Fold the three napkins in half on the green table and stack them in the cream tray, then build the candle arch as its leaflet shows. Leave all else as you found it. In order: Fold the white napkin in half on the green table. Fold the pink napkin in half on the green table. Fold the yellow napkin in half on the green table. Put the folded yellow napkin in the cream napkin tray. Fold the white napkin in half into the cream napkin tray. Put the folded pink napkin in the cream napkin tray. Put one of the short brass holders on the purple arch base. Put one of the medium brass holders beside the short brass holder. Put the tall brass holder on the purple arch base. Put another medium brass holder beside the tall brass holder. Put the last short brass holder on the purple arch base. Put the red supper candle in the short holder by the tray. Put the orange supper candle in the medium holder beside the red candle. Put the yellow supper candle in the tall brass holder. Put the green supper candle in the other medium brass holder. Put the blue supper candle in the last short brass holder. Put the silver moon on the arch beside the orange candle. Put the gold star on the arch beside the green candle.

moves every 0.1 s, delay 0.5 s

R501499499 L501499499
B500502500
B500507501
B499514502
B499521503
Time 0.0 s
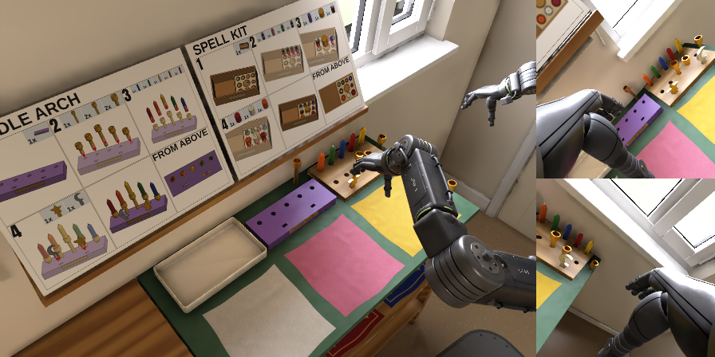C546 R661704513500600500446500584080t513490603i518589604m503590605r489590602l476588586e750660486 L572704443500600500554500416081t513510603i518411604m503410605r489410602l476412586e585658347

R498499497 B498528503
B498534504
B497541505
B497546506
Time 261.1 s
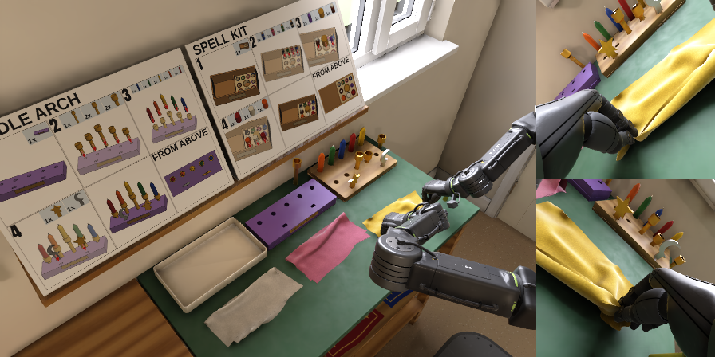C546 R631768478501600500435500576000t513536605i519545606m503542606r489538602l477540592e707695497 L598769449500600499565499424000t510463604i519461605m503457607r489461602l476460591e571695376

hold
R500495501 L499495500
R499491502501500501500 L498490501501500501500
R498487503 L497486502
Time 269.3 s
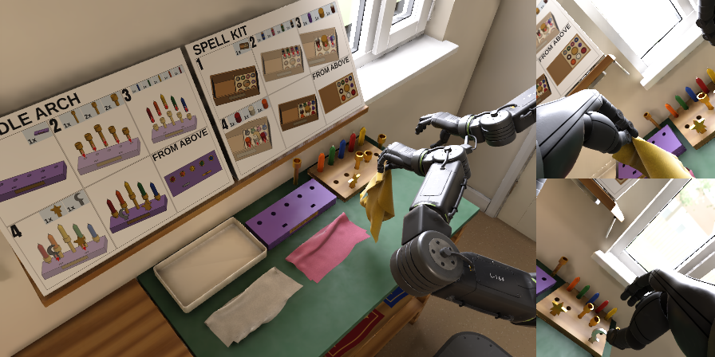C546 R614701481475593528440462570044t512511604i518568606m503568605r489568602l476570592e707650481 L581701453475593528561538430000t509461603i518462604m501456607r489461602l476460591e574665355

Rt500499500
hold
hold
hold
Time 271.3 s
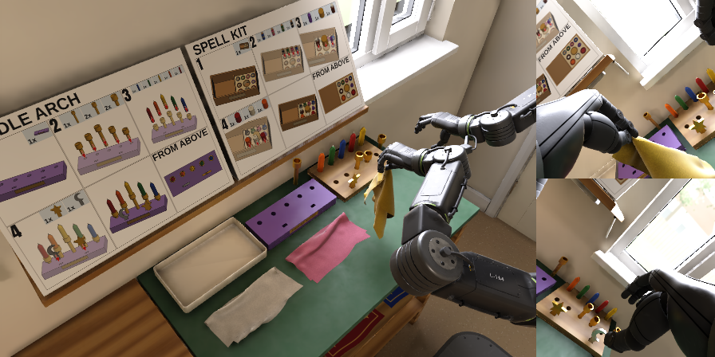C546 R614701481475593528440462570050t513508604i518570606m503571605r489571602l476573592e707650481 L582701453475593528561538430000t509461603i518462604m501456607r489461602l476460591e574665356

R503502501493498504500 L501493499502500501500
R504504502490496506500 L502491499502500502500
R505504503489496507500 L502491499502500502500
R505504503489496508500 L502491500502500502500
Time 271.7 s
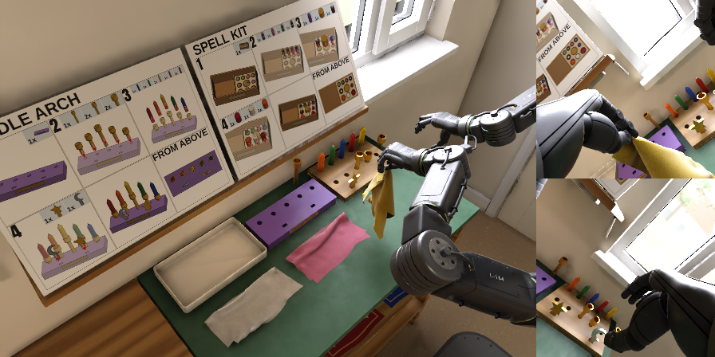C546 R614701481475593528440462570050t513508604i518570606m503571605r489571602l476573592e707650481 L582701453475593528561538430000t509461603i518462604m501456607r489461602l476460591e574665356

R505505503489496508500 L501491500503500502500
R504505503488495508500 L501490499503500502500
R504506503488495508500 L501490499503500502500
R504506503487495508500e519517511 L502489499503500503500
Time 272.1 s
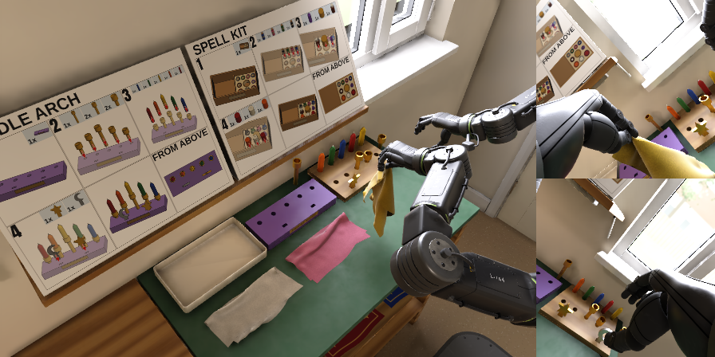C546 R614702482471593521439465571050t513508604i518570606m503571605r489571602l476573592e710653484 L581699453474592530560540431000t509461603i518462604m501456607r489461602l476460591e574665355

R504506502487495509500m500499500l501499500e518517510 L501489499503500503500
R503507502486496509500 L501489499503500503500e503493497
R502509501486496510500t500502500r500499500 L501489498503500503500e504492496
R501510500485497511500t500501500i500499500 L501488499503500503500
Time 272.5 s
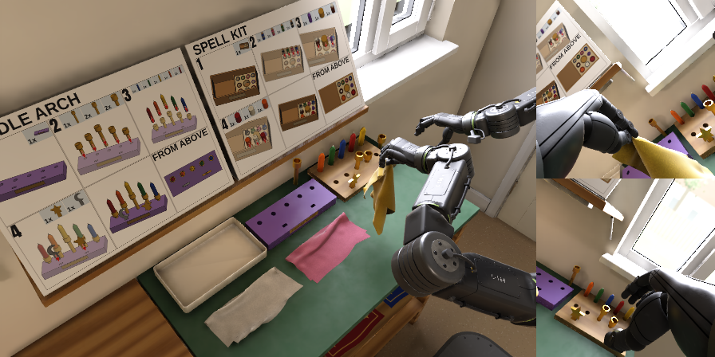C546 R615704482460592505438470573050t513508604i518570606m503571605r489571602l476573592e718660489 L582695453472590533559543432000t509461603i518462604m501456607r489461602l476460591e574664354

R500511499485497511500t500501500i500500499l500499500 L502488499503500503500
R499511498484497511500i500499500m500499500 L501487499503500503500
R498512498485498512500r500499500 L501488499504500503500
R498512498484498512500t500506500i500497500m500499500 L501487499504500503500
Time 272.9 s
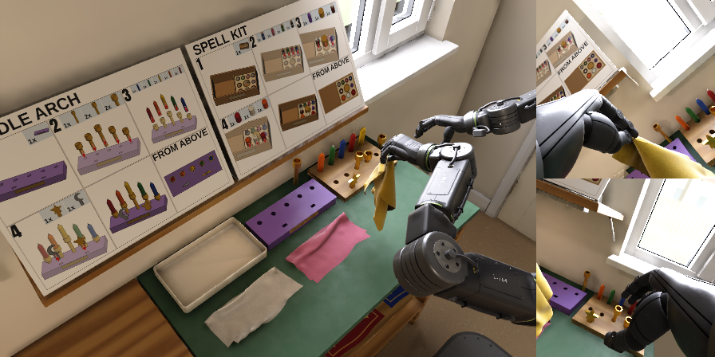C546 R615706483453588490438474574049t513508604i518570606m503570605r489571602l477572592e722664492 L581692453469588536558547433000t509461603i518462604m501456607r489461602l476460591e574663354

R498512498484498512500t500501500i500499500l500499500 L501487499504500503500
R499512498484497512500t500505500i500497500m500498500 L501487499503500503500
R499512498485497512500t500499500i500499500r500499500 L501487498503500503500
R499512498485498511500 L501488498503500503500
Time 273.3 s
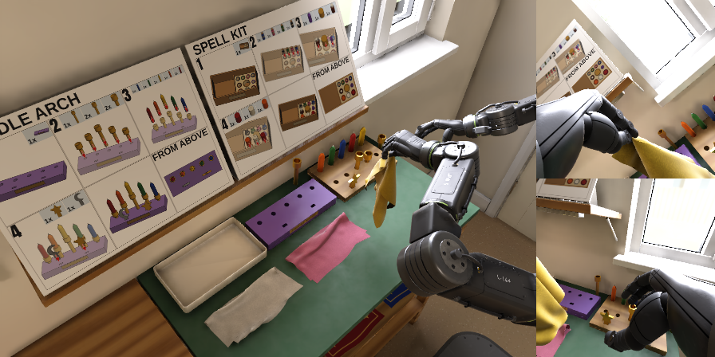C546 R615709482443578474438480576048t513509604i518570605m503570605r489570602l477571592e727672495 L582688453466586539556551435000t509461603i518462604m501456607r489461602l476460591e575661353

R498512498485498511500r500498500l500499500 L501488498504500503500
R498512498486498511500 L501489499
R498512498486498511500t500501500i500499500 L501489499503500502500
R498511498487498510500t500501500i500499500m500499500 L501489499503500502500
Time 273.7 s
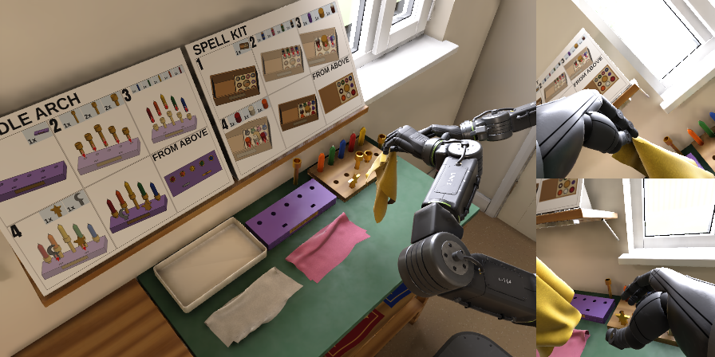C546 R613714481433561458438486577042t513513604i518567605m503568605r489569602l477570592e731685498 L582684454463583542554556437000t509461603i518462604m501456607r489461602l476460591e576661352

R498511498487498510500 L501490499503500503500e502496498
R498510497488498510500 L501490499503500503500
R499510497488498509500r500499500l500499500 L501490499503500503500
R499509498488499509500 L501491499503500502500
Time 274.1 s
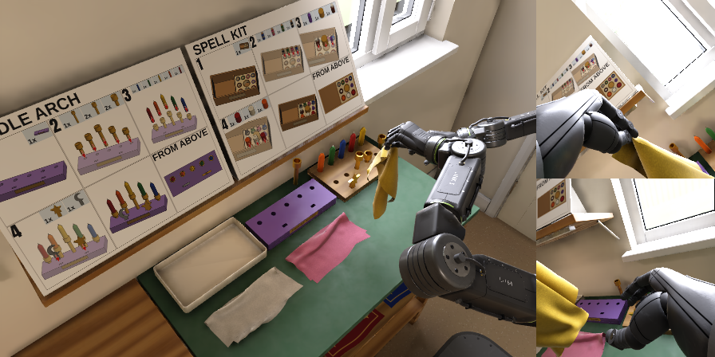C546 R612717480428545447438491578043t513511604i518567605m503567605r489567602l477569592e732696498 L582680453461580545552560439000t509461603i518462604m501456607r489461602l476460591e576660351

R498509498488499508500 L501491499503500502500
R498509497489499508500t500501500m500499500 L501491498
R498509498490498508500 L501492498502500502500
R500506498493499506500 L501494499
